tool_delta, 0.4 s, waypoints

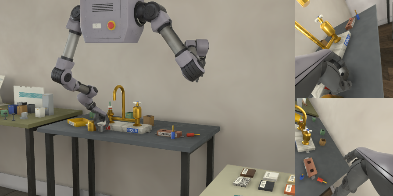R 279 203 2188, 0 100 0, -8 0 100, 96, tips 15 -12 123, 26 105 124, 5 106 125, -16 106 122, -40 102 103. L -295 526 2355, 0 100 0, -96 0 -27, 34, tips 16 -21 124, 22 -69 125, 5 -70 125, -12 -43 55, -28 -41 51. Base. Camera 561, 0 14 99, 100 0 0

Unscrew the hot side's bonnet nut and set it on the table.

R500500500 L500500510500500500485t503472491i499515496m500514495r500500500l500500500 B500500500
